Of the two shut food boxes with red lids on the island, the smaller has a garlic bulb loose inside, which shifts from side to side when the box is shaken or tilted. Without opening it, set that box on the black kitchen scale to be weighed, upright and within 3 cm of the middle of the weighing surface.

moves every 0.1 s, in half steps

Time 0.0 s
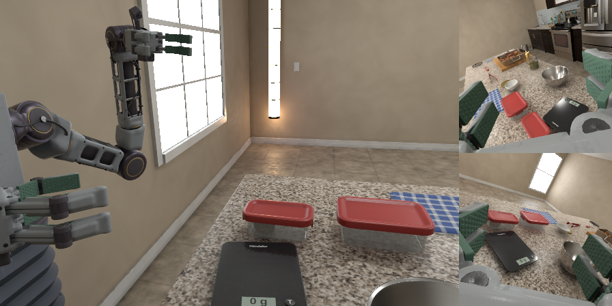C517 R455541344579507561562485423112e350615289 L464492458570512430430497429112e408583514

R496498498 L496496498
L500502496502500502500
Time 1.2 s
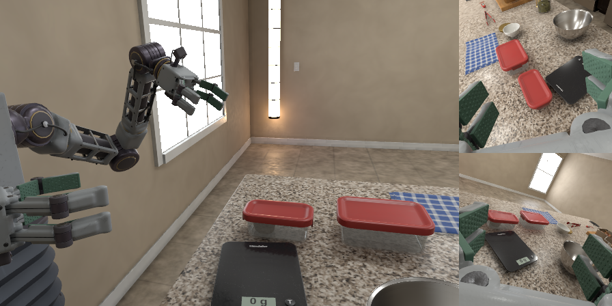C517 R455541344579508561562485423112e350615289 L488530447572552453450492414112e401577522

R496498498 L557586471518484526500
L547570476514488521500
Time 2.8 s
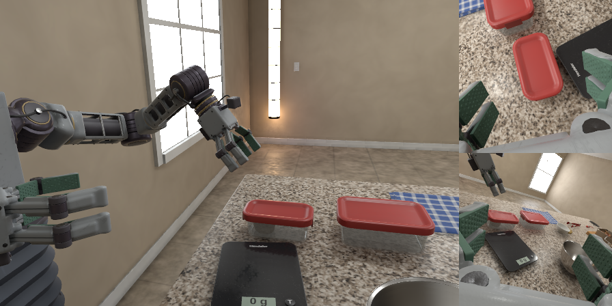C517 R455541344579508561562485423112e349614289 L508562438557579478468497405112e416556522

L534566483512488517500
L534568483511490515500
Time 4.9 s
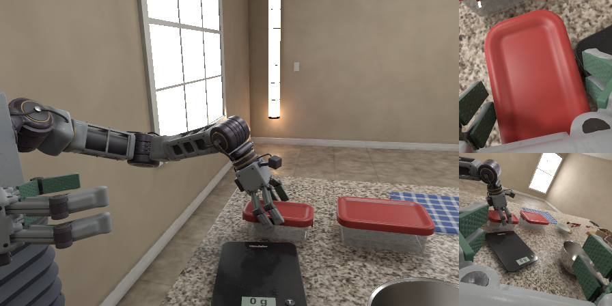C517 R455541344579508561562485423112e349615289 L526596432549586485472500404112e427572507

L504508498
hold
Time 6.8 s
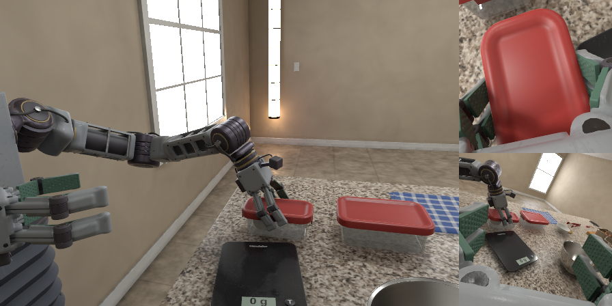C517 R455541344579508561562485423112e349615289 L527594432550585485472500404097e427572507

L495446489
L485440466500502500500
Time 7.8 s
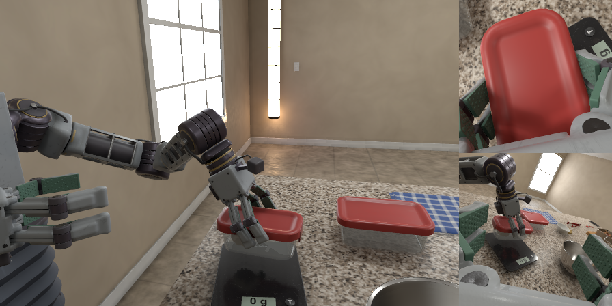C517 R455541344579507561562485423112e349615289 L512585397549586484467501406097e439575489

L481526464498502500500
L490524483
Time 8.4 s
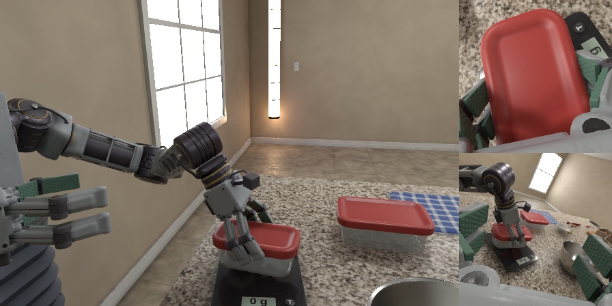C517 R455541344579507561562485423112e349615289 L510590393549585482466500406097e438578487

hold
hold
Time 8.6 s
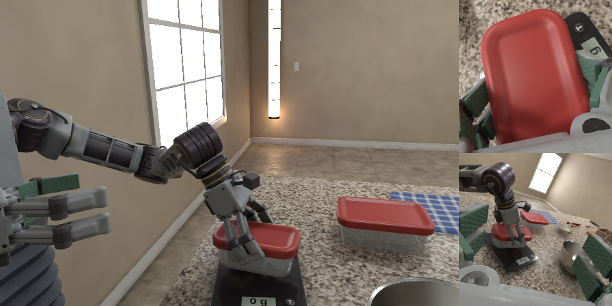C517 R455541344579507561562485423112e349615289 L510590393549586482466500406097e438578487

hold
hold
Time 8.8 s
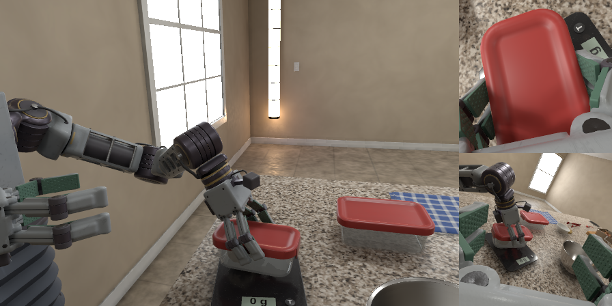C517 R455541344579507561562485423112e349615289 L510590393549586482466500406097e438578487

hold
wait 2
L498500500
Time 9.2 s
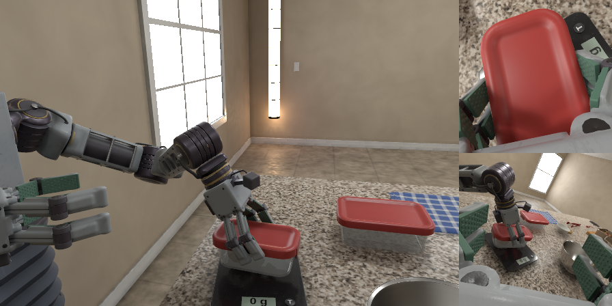C517 R455541344579507561562485423112e349615289 L510590393549586482466500406097e438578487

L498504500
L498506500
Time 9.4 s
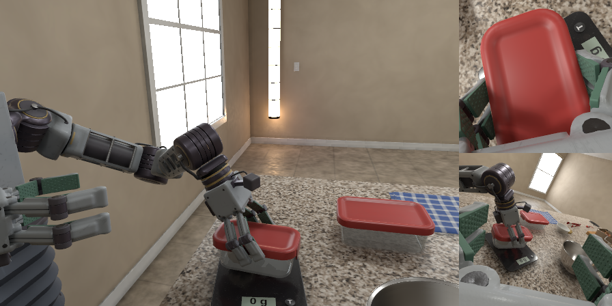C517 R455541344579507561562485423112e349615289 L510591393549586482466500406097e438578487

L498504502
L498504502
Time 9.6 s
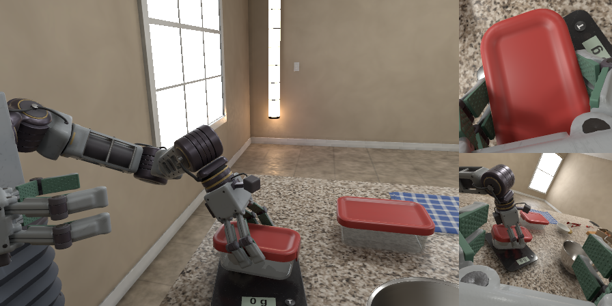C517 R455541344579507561562485423112e349615289 L510592393549586483466500406097e438578487

L496502500
L496502500
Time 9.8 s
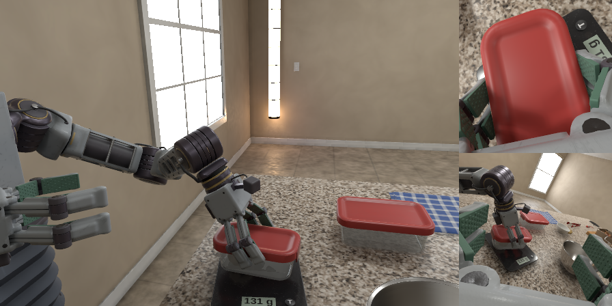C517 R455541344579507561562485423112e349615289 L510592394549585483466500406097e438578487

L498496500
hold
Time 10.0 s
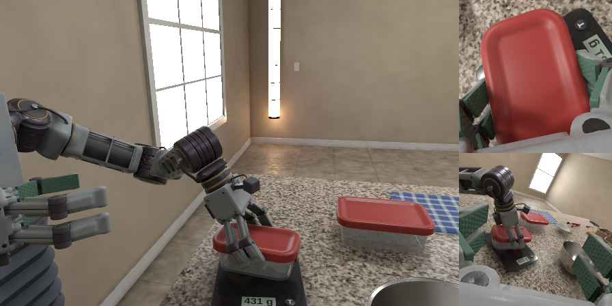C517 R455541344579507561562485423112e349615289 L510592394549585483466500406097e438578487

hold
hold
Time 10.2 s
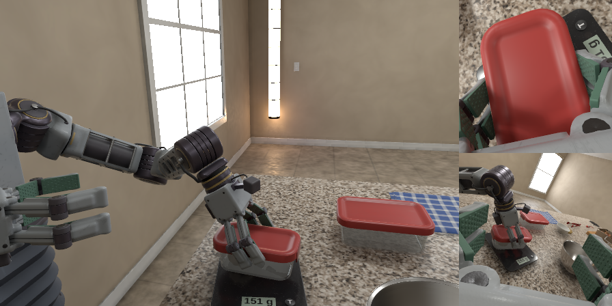C517 R455541344579508561562485423112e349615289 L510592394549585483466500406097e438578487

hold
hold
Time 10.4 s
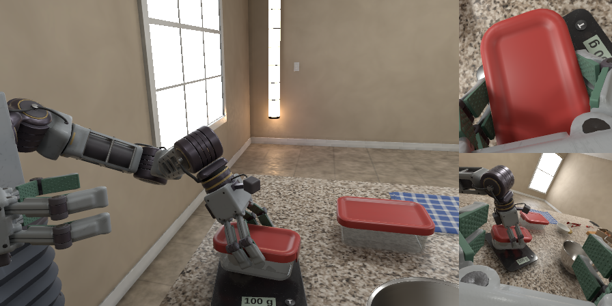C517 R455541344579507561562485423112e349615289 L510592394549585483466500406097e438578487

L498496500500500500515
hold
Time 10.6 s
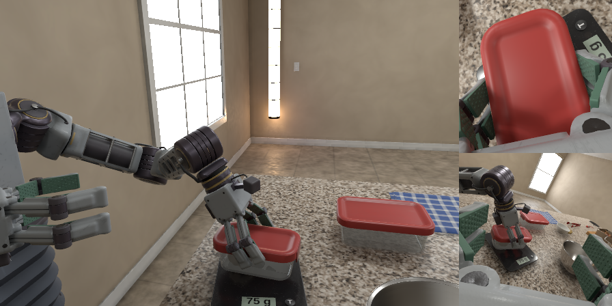C517 R455541344579507561562485423112e349615289 L510592394549585483466500406098e438578487

hold
hold
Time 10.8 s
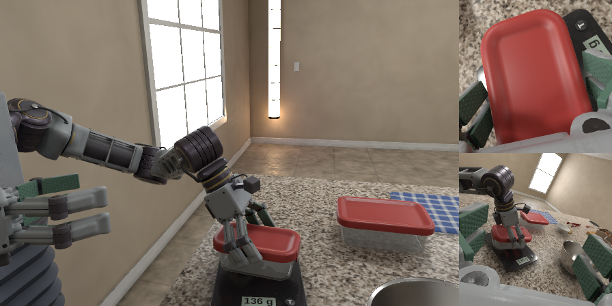C517 R455541344579507561562485423112e349615289 L510592394549585483466500406112e438578487

L496494500
L494486501
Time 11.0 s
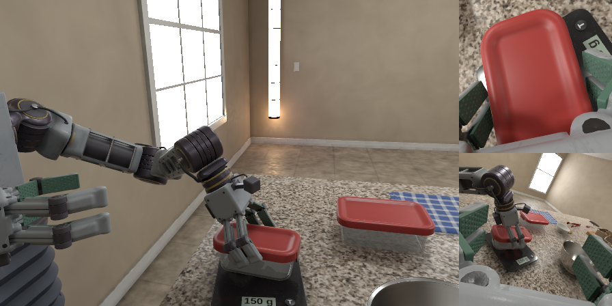C517 R455541344579507561562485423112e349615289 L510592394549586483466500406112e438578487

L490470501
L488450503
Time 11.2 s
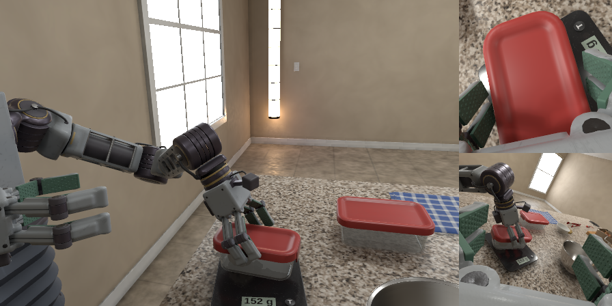C517 R455541344579507561562485423112e349615289 L509590394549585482466500406112e438577487

L483432506
L479418508
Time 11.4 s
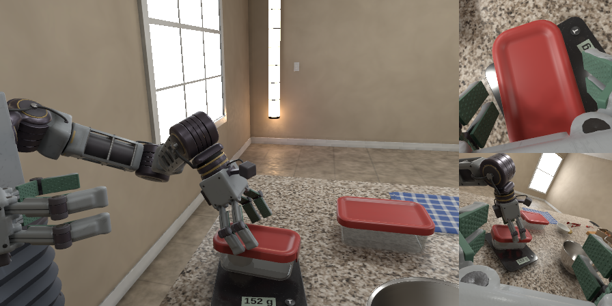C517 R455541344579507561562485423112e349615289 L508583394549585482466500406112e440575487

L477412506
L479418506
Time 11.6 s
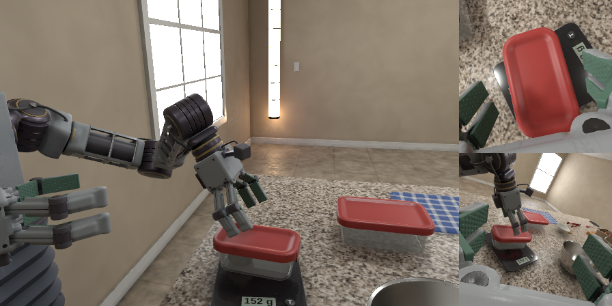C517 R455541344579507561562485423112e349615289 L506574395549585482466500406112e441572486

L481436504
L488456503
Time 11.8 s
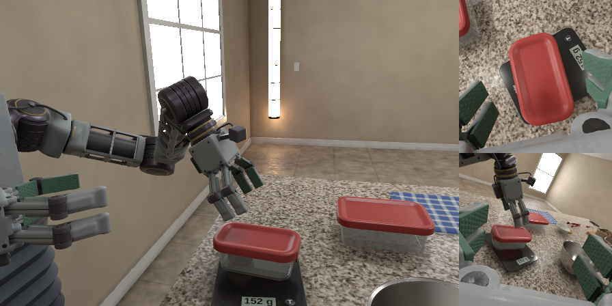C517 R455541344579507561562485423112e349615289 L504567396549585483466500406112e443570485

L494474501e508484497
Le506486501
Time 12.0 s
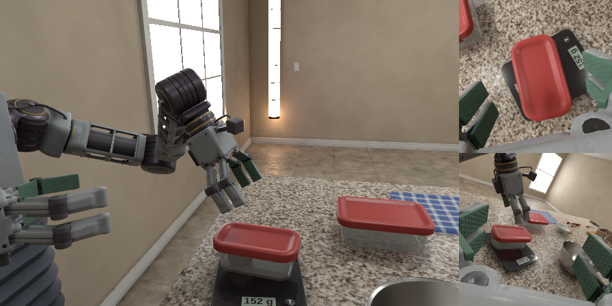C517 R455541344579507561562485423112e349615289 L504564396549585483466500406112e444568485

L498496500
hold
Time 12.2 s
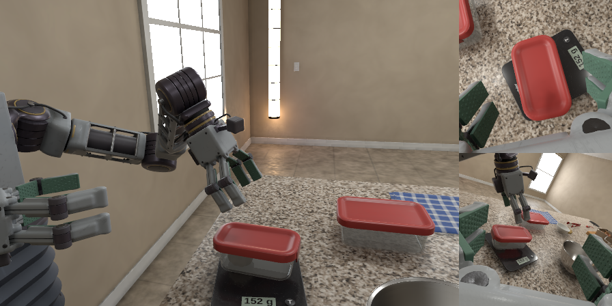C517 R455541344579507561562485423112e350615289 L504564396549586483466500406112e444567486

hold
hold
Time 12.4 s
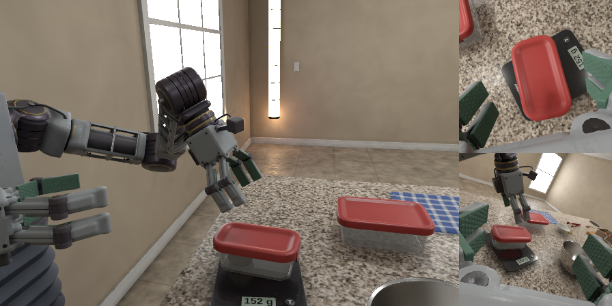C517 R455541344579507561562485423112e350615289 L504564396549586483466500406112e444567486

hold
hold
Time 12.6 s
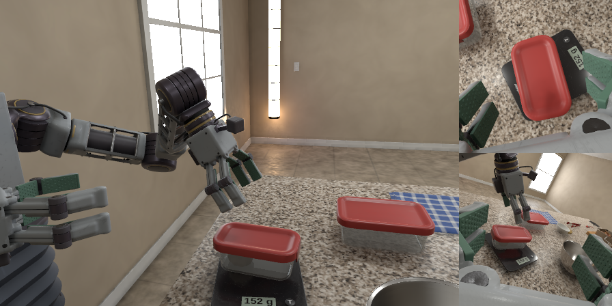C517 R455541344579507561562485423112e350615289 L504564396549586483466500406112e444567486

hold
hold
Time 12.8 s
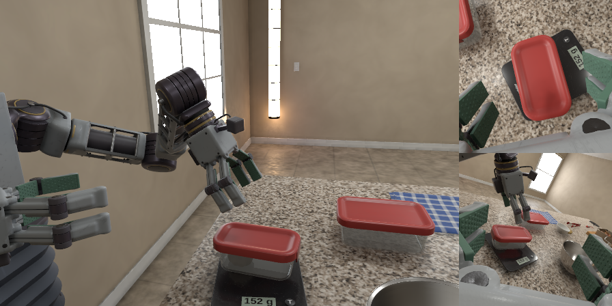C517 R455541344579507561562485423112e350615289 L504564396549586483466500406112e444567486

hold
hold
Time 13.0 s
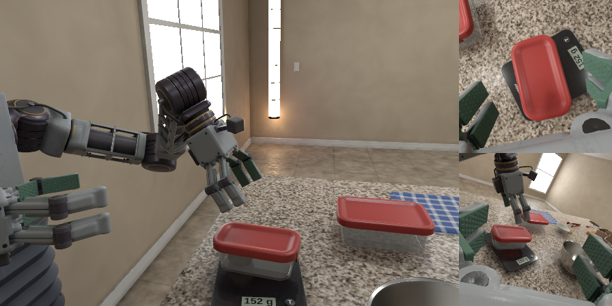C517 R455541344579507561562485423112e350615289 L504564396549586483466500406112e444567486

done
